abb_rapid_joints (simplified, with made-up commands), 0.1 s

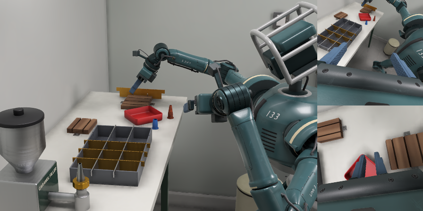R joints 75 90 -55 91 -101 76 19, 469 -589 119, 55 -18 -81, -31 -95 0, 22. L joints 71 48 -17 112 -54 88 -17, 349 146 294, 1 -90 -44, -100 1 -5, 110. Torso joints 265. Base. Camera 674 1238 713, -16 -93 -34, -99 17 1
T_ROB_R: MoveAbsJ [75.1,89.7,-55.4,91.2,-101.2,75.9,18.8], v10, fine, tool0;
T_ROB_R: g_MoveTo 22.3;
T_ROB_L: MoveAbsJ [70.6,48.2,-16.8,111.6,-53.6,88.3,-17.4], v10, fine, tool0;
T_ROB_L: g_MoveTo 110.0;
Set_torso [265.4];
Set_base [0.0,0.0,0.0];

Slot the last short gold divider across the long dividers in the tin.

T_ROB_R: MoveAbsJ [74.2,91.6,-54.9,82.5,-97.7,73.3,9.0], v400, fine, tool0;
Set_base [0.1,-0.1,0.0];
